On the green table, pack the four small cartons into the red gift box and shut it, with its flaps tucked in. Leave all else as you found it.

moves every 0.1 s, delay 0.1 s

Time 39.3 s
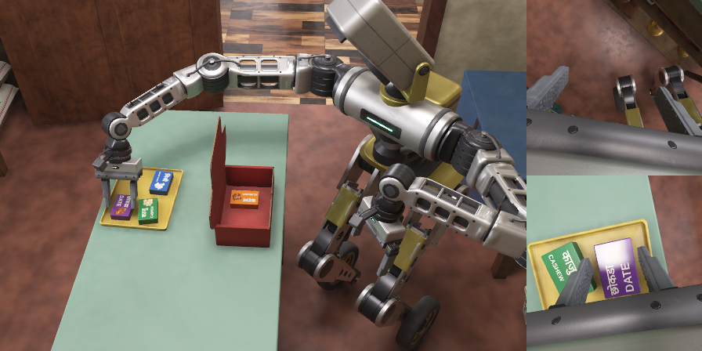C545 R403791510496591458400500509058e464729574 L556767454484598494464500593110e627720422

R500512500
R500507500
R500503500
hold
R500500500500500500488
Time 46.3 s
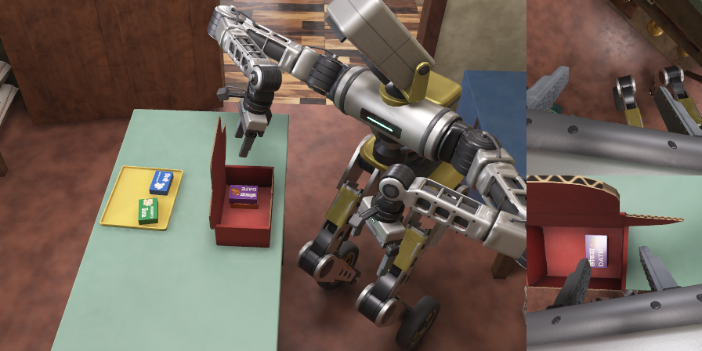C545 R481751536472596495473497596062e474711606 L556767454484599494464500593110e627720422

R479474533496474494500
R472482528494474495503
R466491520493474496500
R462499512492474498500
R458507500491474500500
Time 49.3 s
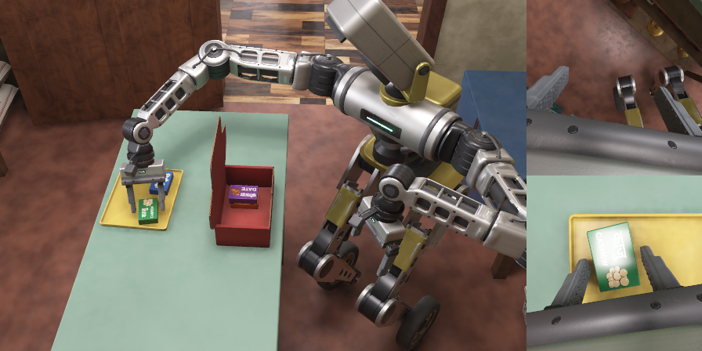C545 R420794511505591458401500488065e465726585 L556767454484599494464500593110e627720422

hold
R500500500500500500482
hold
hold
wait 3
R500491500e501493501
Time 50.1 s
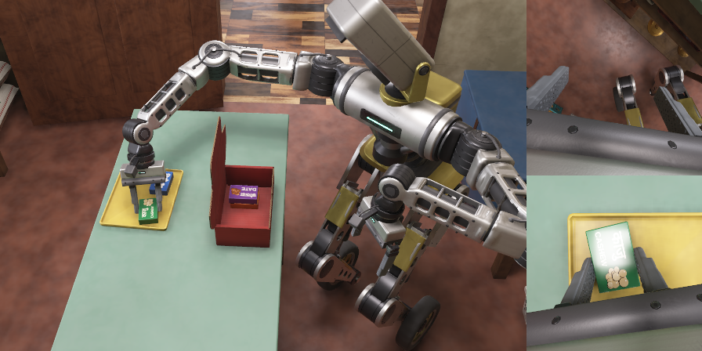C545 R420794511505591458401500488049e465726585 L556767454484599494464500593110e627720422

R501481499e500489500
R503471497500500499500
R506466493501501497500
R513461483502504494500
R522459472504507490500
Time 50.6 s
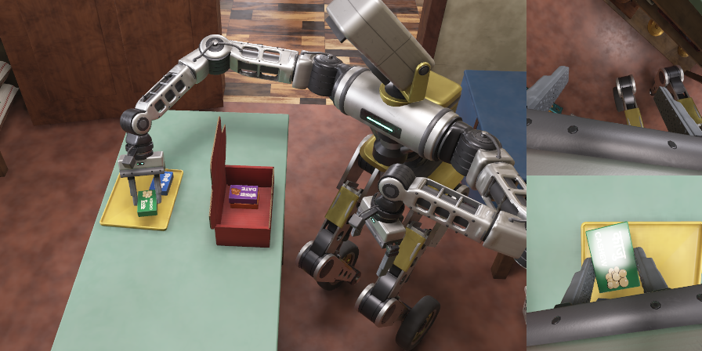C545 R422781509507591459401503490049e465719584 L556767454484599494464500593110e627720422

R529459465505509488500e501479473
R532461463505511487500e503478471
R533462464504512488500e504479472
R533462464504513489500e506480473
R535463465505514490500e508479473
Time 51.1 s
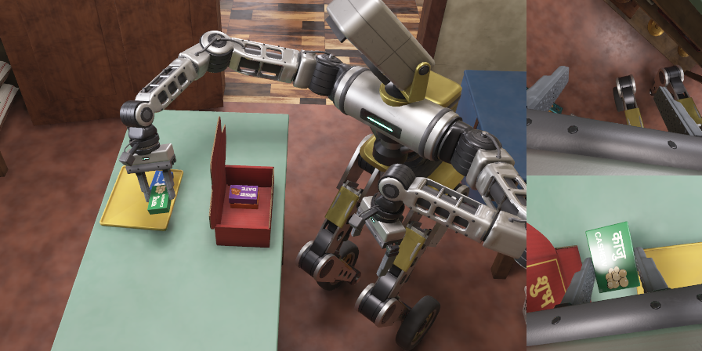C545 R438760490519591464403524510049e467708569 L556767454484599494464500593110e627720422

R538465466507515491500e510478472
R541468468508516492500e512478472
R545471470510517493500e515478472
R550478474512519493500e514483474
R552485479513521493500e514485478
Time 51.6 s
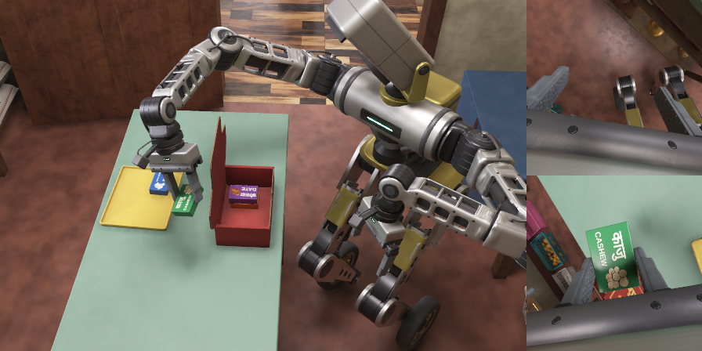C545 R460743473523593471415534541049e474697555 L556767454484599494464500593110e627720422

R551495487512524496500
R547505496511527500500
R538515507510528504500
R529523516509528508500e507485509
R520528524507527512500
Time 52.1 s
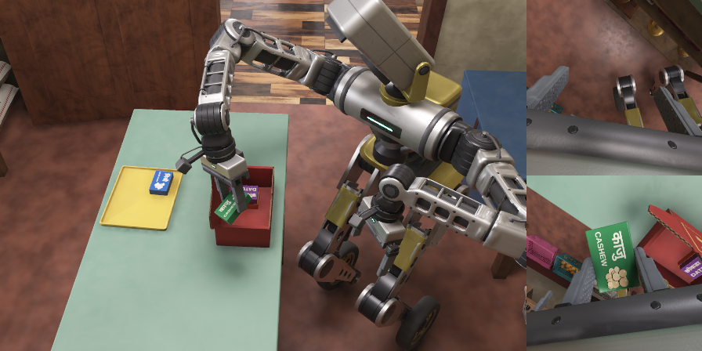C545 R484745471512598482445521581049e480688553 L556767454484599494464500593110e627720422

R511530529505527514500e507487511
R503532534505526515500e502495510
R497534538504525516500e498500507
R491534540503523518500e495504505
R488531540503521519500e492510501
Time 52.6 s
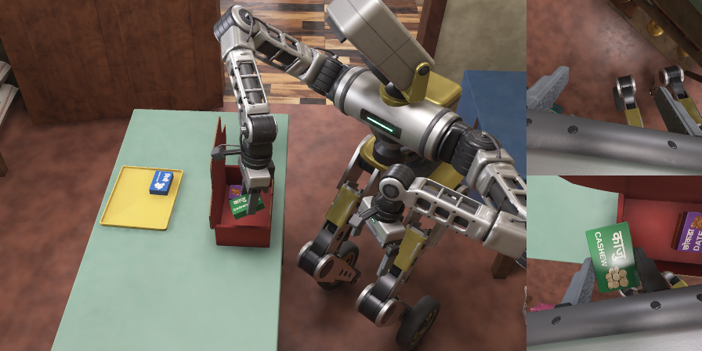C545 R487762488478597493485504599049e481685558 L556767454484599494464500593110e627720422

R488525532502517516500e490514499
R490517522501511511500e491513498
R495508511501506506500e494508499
R499502504e499503499
hold
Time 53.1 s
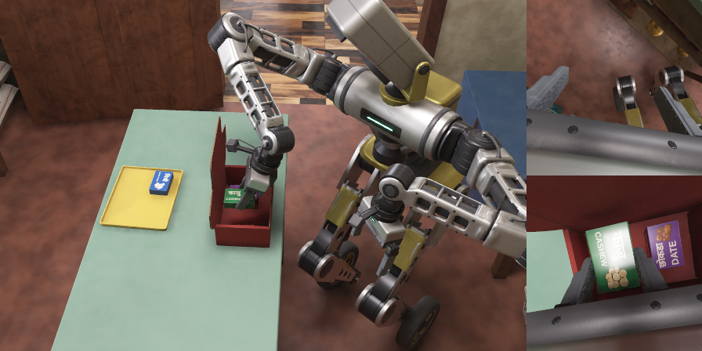C545 R482772501457590503507500600049e477690557 L556767454484599494464500593110e627720422

hold
R500500499
R500500498 B500500499
R501500497500499500500 L499500500500501500500 B500500495
R502500497 L497500501 B500500491
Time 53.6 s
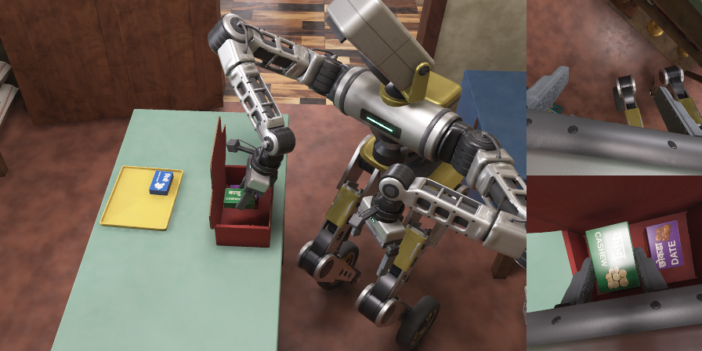C545 R482772500457590503507500600049e478690557 L555767454484599494464500593110e626720422

R502500496500499500500 L495500502500501500500 B500500488
R502500495500498500500 L495500502500501500500 B500500486
R503500492500498500500 L496500502500502500500 B500500483
R504500490500497500500 L496500502 B500500480
R504500489500497500500 L496500502500501500500 B500500479
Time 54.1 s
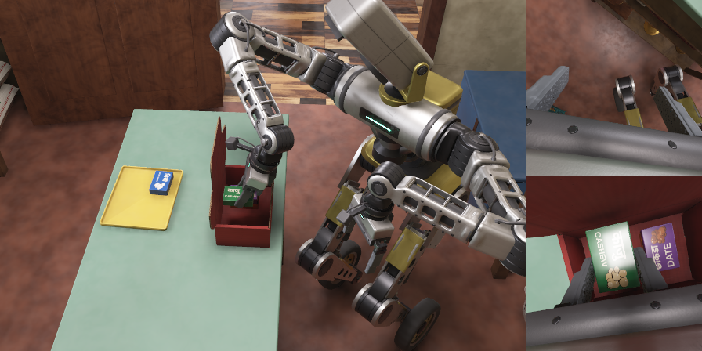C545 R481772503457590504509500600049e479690560 L549767457484599495472500596110e617720420

R505500488500496500500 L497500501500501500500 B500500478
R506500486500496499500 B500500478
R506500485500496500500 L499500500 B500500478
R506500485500496500500 B500500478
R506500485500496500500 B500500479
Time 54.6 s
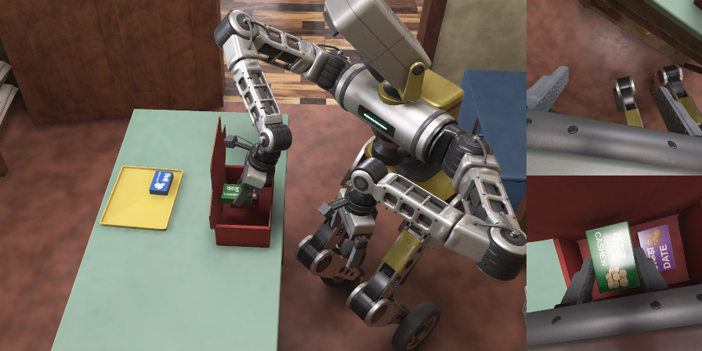C545 R481772504458590505510500600049e482691563 L540767461483599497481500598110e605720418

R505500485499496500500 L501500500 B500500481
R505500485500496500500e504498488 L502500499 B500500484
R505499487500496500500 L503500498500499500500 B500500487
R505499488500497500500 L504501498 B500500490
R504500490500497500500 L504501498500498500500 B500500493
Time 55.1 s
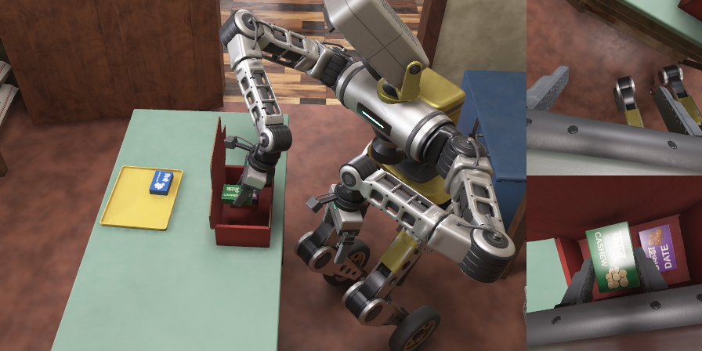C545 R481772503458591504509500600049e485691563 L536767463483599497486500599110e599720417

R503500492 L504500497
R503500494500498500500 L504499497500499500500
R502500495 L504499498500499500500
R501500497 L503500499
L501500499500499500500
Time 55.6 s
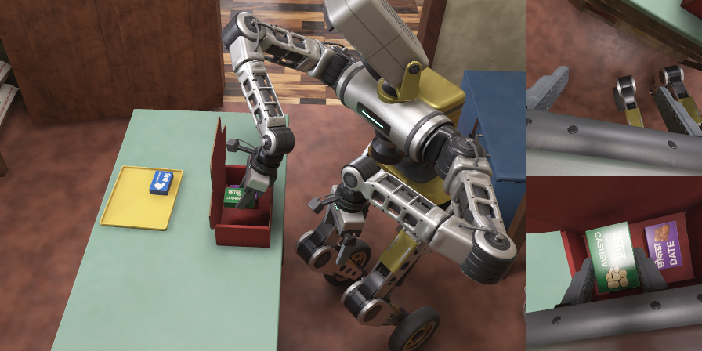C545 R482772500458591503506499600049e485691561 L538767463483599497485500599110e601720417

hold
L500500500
hold
hold
R500509500
R501518500
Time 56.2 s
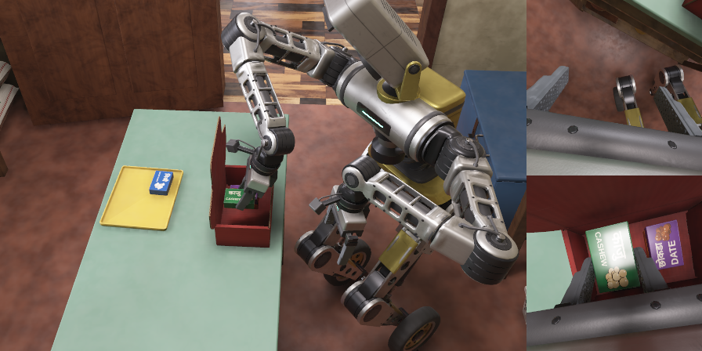C545 R482773500458591503507500600049e485692561 L538767462483599497484500599110e601720417

R501525500
R500528500
R501529500499500500500
R501527500
R501524500e499511490
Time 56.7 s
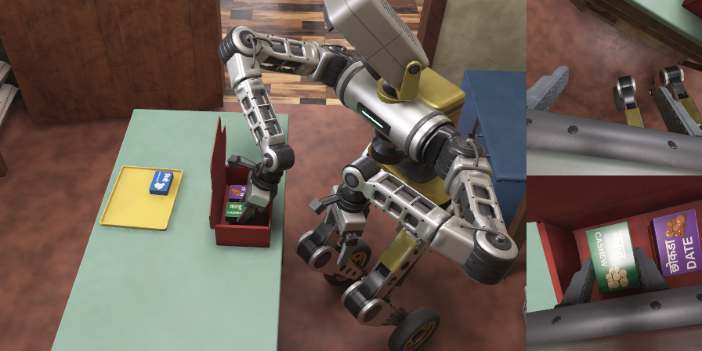C545 R483787500458591502507500600049e483699556 L538767462483599497484500599110e601720417

R500521500e500509491
R500514499
R500509500
hold
R500501500500500500513
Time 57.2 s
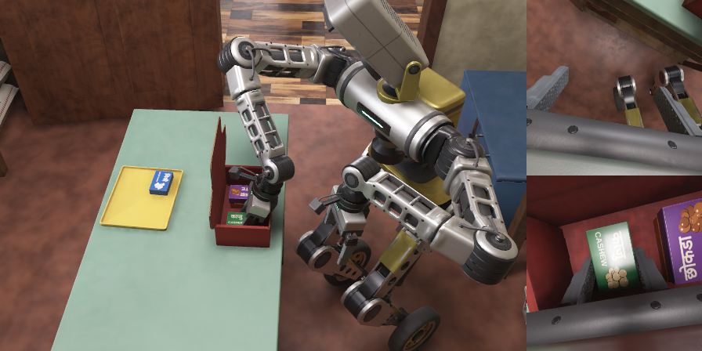C545 R483794500458591503507500600049e483703553 L538767462483599497484500599110e601720417

hold
hold
hold
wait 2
R500490500
R500479500
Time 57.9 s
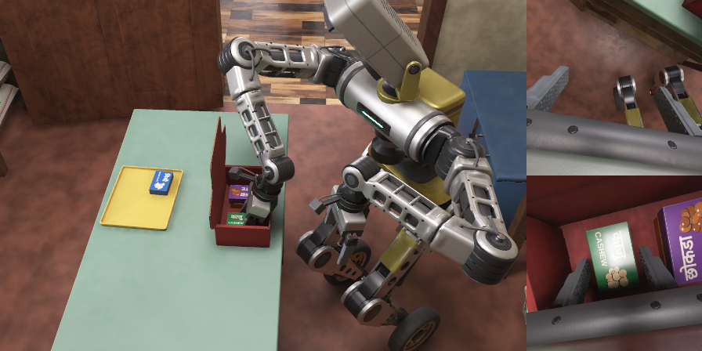C545 R483793500458591503507500600062e483702553 L538767462483599497484500599110e601720417

R500469501
R500463503
R501458512501496498500e503476526
R503457523502492496500e502475539
R504457535503489495500
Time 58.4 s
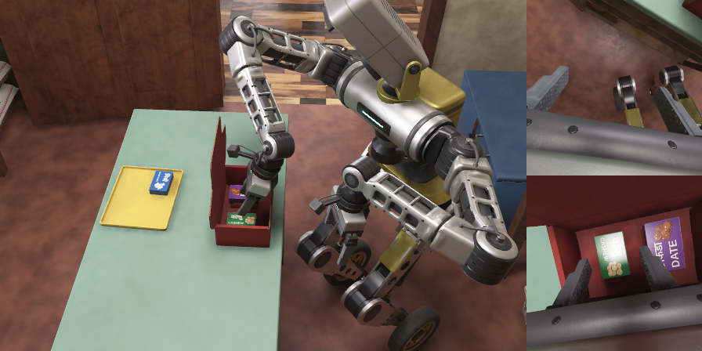C545 R483775504459591502503499600062e484694561 L538767462483599497484500599110e601720417

R503458542503487494500
R501459546503485494500
R498461548503484495500
R493464549502482495500
R488466549502481495503
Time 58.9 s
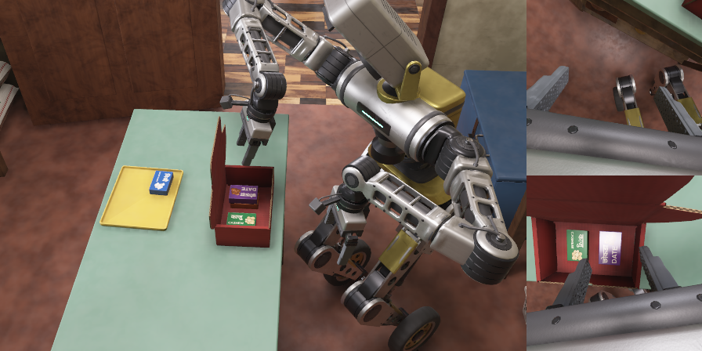C545 R483751529470595495472496596062e485690602 L538767462483599497484500599110e601720417

R481471547501480496500e513528563
R474476542499478497500e514532553
R465485533498477497500
R458495524497476498500
R452508512496475499500
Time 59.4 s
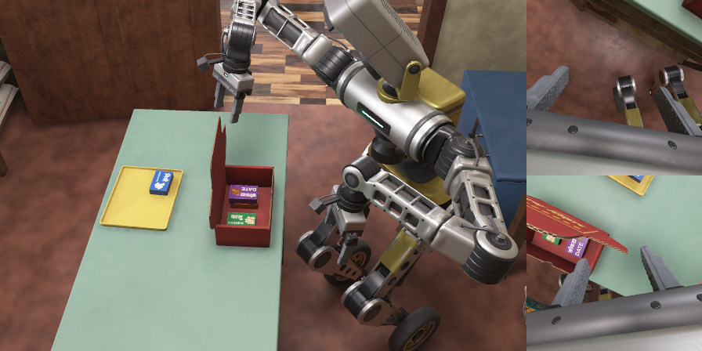C545 R468741549480596481436502577065e491707627 L538767462483599497484500599110e601720417

R449518502496475500500
R448528494496475501500
R450535488495476503500e489505488
R455540483495478504500
R459544481495479505500
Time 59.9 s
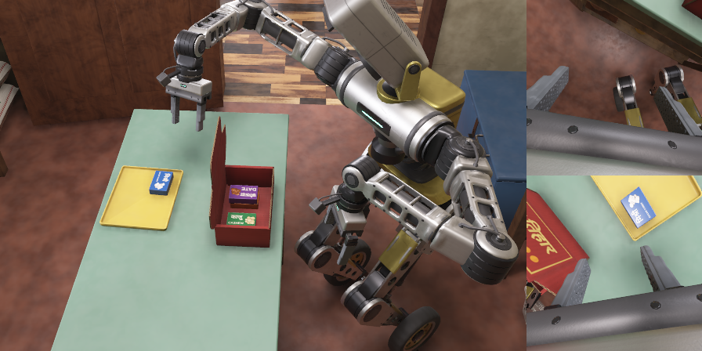C545 R442756545491594467409506542065e486713624 L538767462483598497484500599110e601720417

R462546480496480505500
R466544481496482505500
R474534485497486504500
R482524489497490504500
R490512493
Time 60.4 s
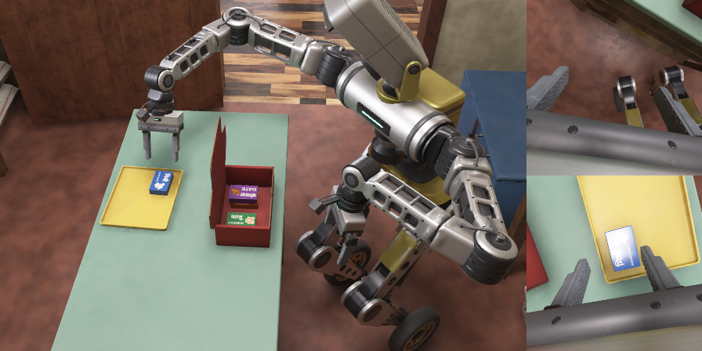C545 R427775537495591458401501513065e478718613 L538767462483599497484500599110e601720417

hold
hold
hold
R500509501e500500500
R499518501e499501498
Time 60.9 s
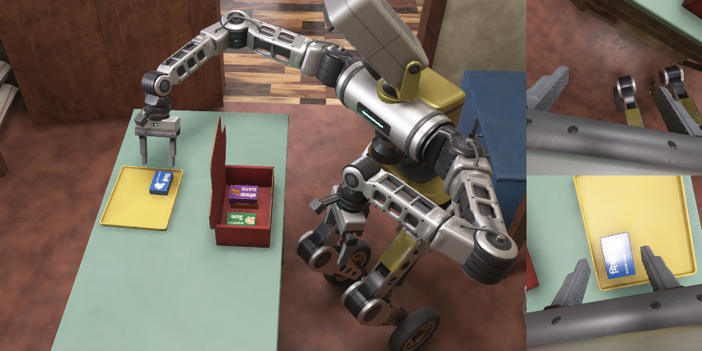C545 R426777537495591458401500512065e478719612 L538767462483599497484500599110e601720417

R499525500500501500500
R499527500
R500525501
R500522501
R500517500
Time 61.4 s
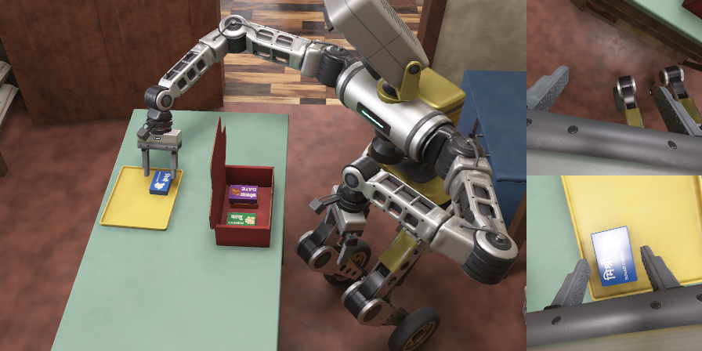C545 R426790537494591458401500513065e477723611 L538767462483599497484500599110e601720417

R500512500
R500507500
R500504500
hold
hold
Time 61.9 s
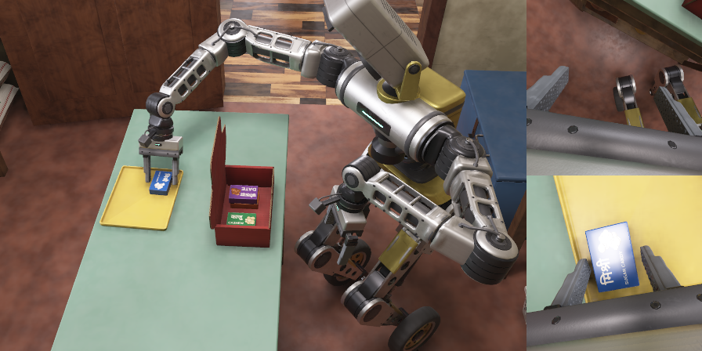C545 R426794537494591458401500513065e477724610 L538767462483599497484500599110e601720417

R500500500500500500481
hold
hold
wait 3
R500491500
R500480500500501500500
